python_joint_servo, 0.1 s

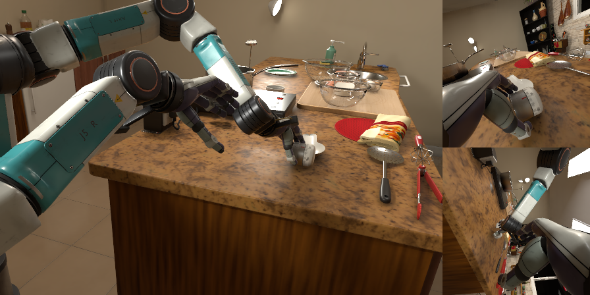R joints 76 20 -66 111 55 -47 -19, 497 177 1103, 62 38 -69, -21 92 33, 90, tips 15 -5 122, 21 100 120, 4 101 123, -12 101 119, -28 99 100. L joints -57 136 21 90 -129 68 -24, 610 510 951, 43 27 -86, -3 -95 -31, 72, tips 15 -3 122, 21 -90 123, 4 -90 123, -13 -92 120, -28 -91 103. Torso joints 387. Camera 695 -423 1318, -29 88 -37, 94 33 5
right.servo_j([1.327, 0.345, -1.144, 1.944, 0.966, -0.824, -0.338])
right.gripper.move(0.090)
right.move_thumb(0.015, -0.005, 0.122)
right.move_index(0.021, 0.100, 0.120)
right.move_middle(0.004, 0.101, 0.123)
right.move_ring(-0.012, 0.101, 0.119)
right.move_little(-0.028, 0.099, 0.100)
left.servo_j([-0.987, 2.382, 0.375, 1.575, -2.259, 1.187, -0.423])
left.gripper.move(0.072)
left.move_thumb(0.015, -0.003, 0.122)
left.move_index(0.021, -0.090, 0.123)
left.move_middle(0.004, -0.090, 0.123)
left.move_ring(-0.013, -0.092, 0.120)
left.move_little(-0.028, -0.091, 0.103)
torso.move(0.387)

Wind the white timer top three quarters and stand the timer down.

right.servo_j([1.358, 0.360, -1.168, 1.944, 1.020, -0.796, -0.447])
right.gripper.move(0.091)
right.move_middle(0.004, 0.101, 0.122)
right.move_ring(-0.013, 0.101, 0.119)
right.move_little(-0.028, 0.099, 0.099)
left.servo_j([-1.016, 2.392, 0.379, 1.549, -2.263, 1.173, -0.412])
left.gripper.move(0.054)
left.move_thumb(0.015, -0.012, 0.122)
left.move_index(0.021, -0.079, 0.124)
left.move_middle(0.004, -0.079, 0.123)
left.move_ring(-0.013, -0.081, 0.120)
left.move_little(-0.028, -0.088, 0.105)
